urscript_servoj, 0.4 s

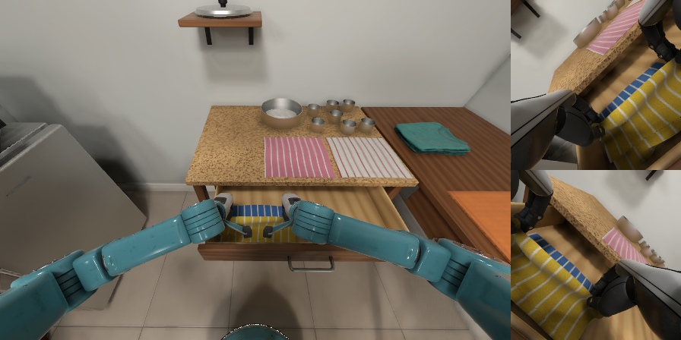R joints 52 32 -70 122 11 -92 73, 465 -97 741, 1 0 -100, 100 -1 1, 0, tips 15 42 123, 18 56 125, 4 56 125. L joints 46 27 -63 120 8 -93 66, 467 86 741, 2 0 -100, -100 1 -2, 0, tips 15 -43 122, 20 -55 125, 4 -51 122. Torso joints 203. Base. Head 0 47. Camera 193 0 1256, 68 0 -73, 0 -100 0
servoj([0.9035, 0.5529, -1.2181, 2.1237, 0.1992, -1.6085, 1.2770]) # right
rq_move(255) # right
set_thumb([0.015, 0.042, 0.123]) # right
set_index([0.018, 0.056, 0.125]) # right
set_middle([0.004, 0.056, 0.125]) # right
servoj([0.8030, 0.4797, -1.1061, 2.1026, 0.1340, -1.6297, 1.1568]) # left
rq_move(255) # left
set_thumb([0.015, -0.043, 0.122]) # left
set_index([0.020, -0.055, 0.125]) # left
set_middle([0.004, -0.051, 0.122]) # left
set_torso([0.203])
set_base([0.000, 0.000, 0.0000])
set_head([0.0004, 0.8192])

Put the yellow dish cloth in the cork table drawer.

servoj([0.8977, 0.5404, -1.2230, 2.0245, 0.1775, -1.5174, 1.2632]) # right
set_thumb([0.019, 0.070, 0.109]) # right
set_index([0.020, 0.036, 0.116]) # right
set_middle([0.005, 0.045, 0.119]) # right
servoj([0.8134, 0.4748, -1.1246, 2.0050, 0.1257, -1.5349, 1.1599]) # left
set_thumb([0.020, -0.070, 0.108]) # left
set_index([0.019, -0.034, 0.115]) # left
set_middle([0.005, -0.046, 0.120]) # left
set_head([0.0004, 0.8222])
